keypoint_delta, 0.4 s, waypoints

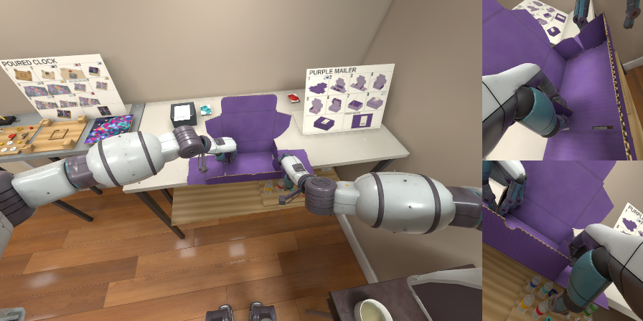R 172 630 405, -5 95 32, -12 -32 94, 71, tips 22 11 153, 30 103 155, 6 103 154. L -57 637 493, 5 98 20, -84 15 -52, 0, tips 19 -49 152, 29 -66 155, 6 -68 155. Base. Head -4 53. Camera 1511, 0 80 61, 100 0 0

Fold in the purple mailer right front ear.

R484492515502497488504517472t500507500i500497500m500493500 L499510500500501498500501498t504488496i500511496m500506497 B500500500
